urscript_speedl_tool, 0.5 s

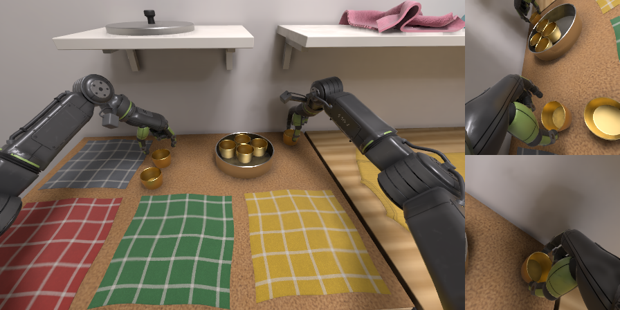R 221 381 617, -5 100 -1, -6 0 100, 34, tips 15 12 124, 15 79 126, 6 45 64, -10 41 57, -22 41 52. L -227 354 490, -4 100 8, -88 0 -47, 44, tips 15 -6 124, 15 -87 125, 6 -44 74, -10 -40 66, -21 -39 59. Base. Head -3 38. Camera 1221, 0 62 79, 100 0 0

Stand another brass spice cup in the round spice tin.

speedl(in_tool([-0.001, -0.001, -0.021, 0.00, 0.00, 0.00]), a=5) # right
rq_move(203) # right
set_thumb([0.000, 0.000, 0.000]) # right
set_index([0.000, 0.000, 0.000]) # right
set_middle([0.000, 0.000, -0.002]) # right
set_ring([0.000, 0.003, -0.001]) # right
set_little([-0.001, 0.002, -0.002]) # right
speedl(in_tool([0.000, 0.000, 0.000, 0.00, 0.00, 0.00]), a=5) # left
rq_move(138) # left
set_thumb([0.000, 0.000, 0.000]) # left
set_index([0.000, 0.000, 0.000]) # left
set_middle([0.000, 0.000, 0.000]) # left
set_ring([0.000, 0.000, 0.000]) # left
set_little([0.000, 0.000, 0.000]) # left
set_base([0.000, 0.000, 0.000])
set_head([0.00, 0.00])
